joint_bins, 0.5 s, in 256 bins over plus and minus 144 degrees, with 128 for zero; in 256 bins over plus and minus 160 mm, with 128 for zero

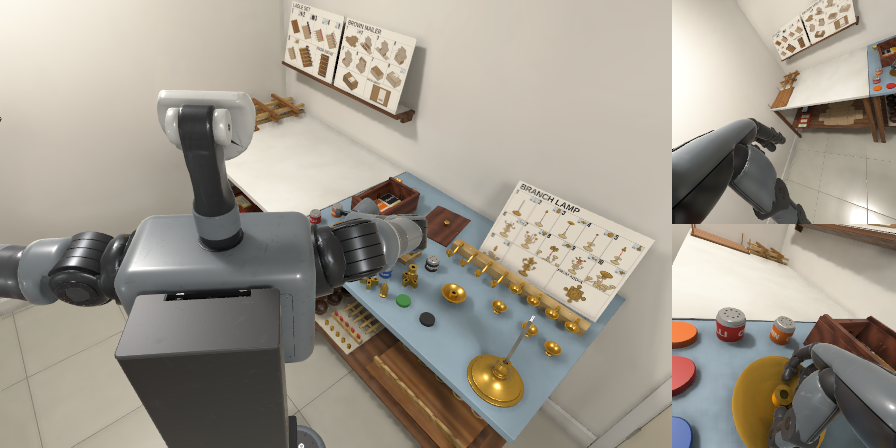R joints 45 48 -72 61 54 -24 58, 693 -319 9, 1 24 -97, 98 -21 -4, 20, tips 17 21 108, 26 71 109, 6 44 75, -13 40 66. L joints 1 88 53 94 97 -107 -4, 400 549 586, 1 0 -100, -98 20 -1, 96, tips 17 13 122, 29 -106 123, 6 -107 125, -18 -107 121. Torso joints 728. Base. Camera -407 -109 966, 76 -12 -63, -11 -99 5

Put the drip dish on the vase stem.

128 128 128 128 128 128 128 30 129 132 128 128 123 128 128 128 128 128 128 128 128 128 128 128 128 128 128 255 128 128 128 128 128 128 128 128 128 128 128 128 128 128 128 128
